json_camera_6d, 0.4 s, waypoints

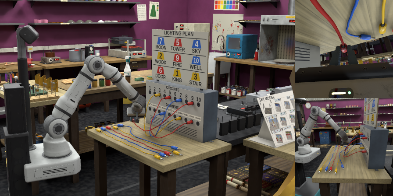R -92 141 2467, -19 52 83, -98 -1 -22, 16. Base. Camera 1587, 0 -98 -22
{"arm": {"position": [-0.092, 0.141, 2.467], "rotation": [0.106, 0.856, -0.506, -0.976, -0.009, -0.218], "gripper": 0.016}, "base": [0.000, 0.000, 0.000]}

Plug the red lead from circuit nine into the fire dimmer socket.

{"arm": {"position": [-0.088, 0.012, 2.418], "rotation": [-0.144, 0.854, -0.500, -0.985, -0.073, 0.158], "gripper": 0.000}, "base": [0.000, 0.000, 0.000]}
